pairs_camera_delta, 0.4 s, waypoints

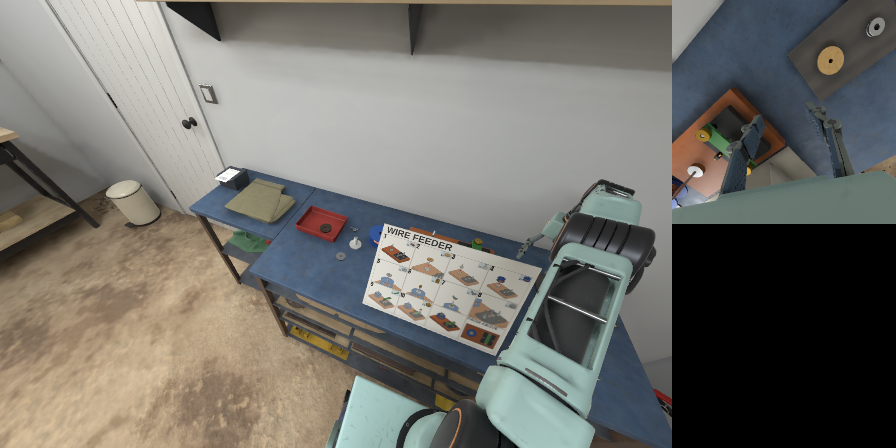R 679 125 761, 1 70 72, 68 52 -52, 72. Base. Camera 1543, 0 -70 -71

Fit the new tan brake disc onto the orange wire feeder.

position x=+0 y=+1 z=-1 | base forward=+0 left=-64 turn_left=+0.0
